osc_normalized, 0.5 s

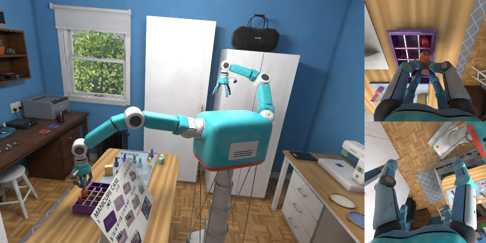R 394 -141 523, 0 0 -100, 0 100 0, 126, tips 0 -73 123, 72 0 123, 0 72 123, -72 0 123. L 31 839 127, -1 0 -100, -34 94 0, 11, tips 0 12 123, 12 0 123, 0 -12 123, -12 0 123. Base. Camera -978 747 824, 87 -37 -33, -36 -93 8

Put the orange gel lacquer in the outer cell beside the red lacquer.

[0.000, 0.000, 0.000, 0.000, 0.000, 0.000, -1.00, 0.000, 0.000, 0.000, 0.000, 0.000, 0.000, 0.000, 0.000, 0.000, 0.000, 0.000, 0.000, -0.008, 0.007, -0.096, 0.013, -0.005, 0.000, 1.00, 0.000, 0.000, 0.000, 0.000, 0.006, 0.000, 0.000, 0.000, 0.000, 0.000, 0.006, 0.000, 0.000, 0.000, 0.000]
